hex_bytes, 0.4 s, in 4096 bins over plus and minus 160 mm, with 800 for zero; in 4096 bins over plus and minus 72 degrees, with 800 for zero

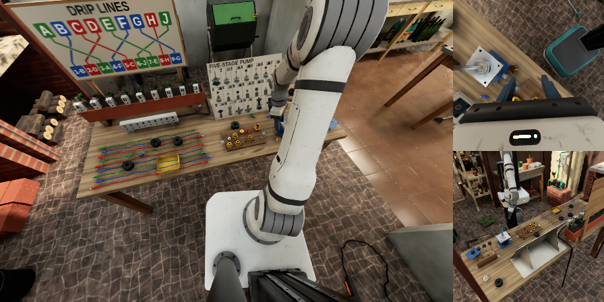R 269 584 518, 26 95 -15, -50 0 -87, 54. Base. Camera 788, 0 85 52, 100 0 0

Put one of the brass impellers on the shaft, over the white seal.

7FB80D95F7827A79CD818800800800
